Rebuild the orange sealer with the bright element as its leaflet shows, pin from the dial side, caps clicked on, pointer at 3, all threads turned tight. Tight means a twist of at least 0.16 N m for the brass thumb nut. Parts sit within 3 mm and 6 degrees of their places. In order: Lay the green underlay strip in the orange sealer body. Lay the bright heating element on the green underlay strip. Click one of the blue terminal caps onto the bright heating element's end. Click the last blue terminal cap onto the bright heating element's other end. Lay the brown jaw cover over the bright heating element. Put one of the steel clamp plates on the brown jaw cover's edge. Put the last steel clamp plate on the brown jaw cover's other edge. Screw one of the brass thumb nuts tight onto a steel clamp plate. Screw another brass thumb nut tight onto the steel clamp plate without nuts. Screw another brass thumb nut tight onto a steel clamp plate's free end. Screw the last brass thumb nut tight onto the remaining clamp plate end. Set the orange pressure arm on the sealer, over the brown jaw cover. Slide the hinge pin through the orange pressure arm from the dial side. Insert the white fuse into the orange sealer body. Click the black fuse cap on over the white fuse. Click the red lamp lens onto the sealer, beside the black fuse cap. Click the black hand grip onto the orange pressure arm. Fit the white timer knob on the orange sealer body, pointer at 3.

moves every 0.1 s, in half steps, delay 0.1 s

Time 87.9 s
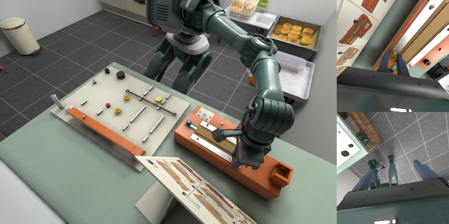C552 R408575479501600500437500578110e406532553 L551621302500600500534500594021e574578373

L499500502502616501500
L499500502502614501500
L499500502502616501500
L499500502502614501500
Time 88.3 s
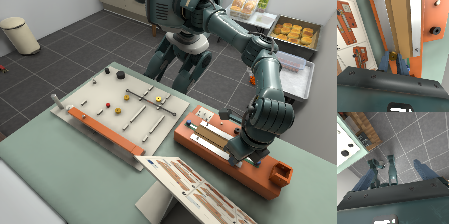C552 R408575479501600500437500578110e406532553 L551621302500600500593500537021e574577373

L499500502502614501500
L499500502502614501500
L499500502502614501500
L499500502502614501500
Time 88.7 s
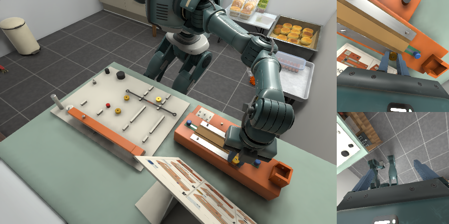C552 R408575479501600500437500578110e406532553 L551621302500600500590500456021e574578373

L499500502502616501500
L499500502502616501500
L500498500502614501500
L500498500502616501500
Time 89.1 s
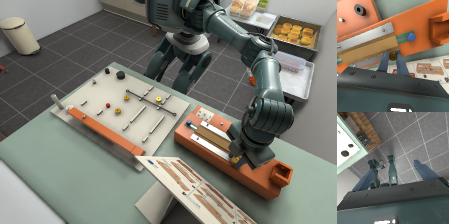C552 R408575479501600500437500578110e406532553 L551621302500600500528500404021e574578373

L500498500502616501500
L500498500502614501500
L500498500502616501500
L499498502502616501500
